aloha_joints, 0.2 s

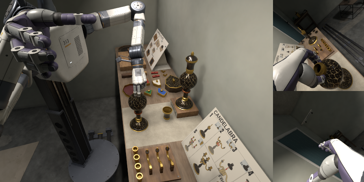R joints 66 69 -16 128 20 -99 135, 493 -452 802, 100 -1 2, -1 -100 0, 96, tips 15 -12 123, 21 106 124, 4 106 125, -13 107 122, -28 104 102. L joints 98 42 -122 121 68 -29 20, 426 55 277, 0 0 -100, -35 94 0, 35, tips 15 -22 124, 24 -72 125, 6 -73 125, -9 -40 58, -21 -41 53. Torso joints 885. Base. Camera 665 -672 884, -25 75 -62, 96 28 -5
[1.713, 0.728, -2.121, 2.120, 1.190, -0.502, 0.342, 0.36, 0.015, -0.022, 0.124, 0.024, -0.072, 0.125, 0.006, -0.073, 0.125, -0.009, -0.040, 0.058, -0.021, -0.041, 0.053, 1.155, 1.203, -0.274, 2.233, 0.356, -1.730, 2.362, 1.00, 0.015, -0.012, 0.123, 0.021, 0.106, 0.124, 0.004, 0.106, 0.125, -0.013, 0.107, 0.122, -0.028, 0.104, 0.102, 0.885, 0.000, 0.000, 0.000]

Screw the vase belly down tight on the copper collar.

[1.738, 0.707, -2.142, 2.037, 1.643, -0.467, -0.255, 0.21, 0.015, -0.040, 0.120, 0.023, -0.063, 0.124, 0.006, -0.062, 0.122, -0.010, -0.041, 0.057, -0.021, -0.042, 0.051, 1.164, 1.197, -0.279, 2.232, 0.354, -1.735, 2.358, 1.00, 0.015, -0.012, 0.123, 0.021, 0.106, 0.124, 0.004, 0.106, 0.125, -0.013, 0.107, 0.122, -0.028, 0.104, 0.102, 0.884, 0.000, 0.000, 0.000]
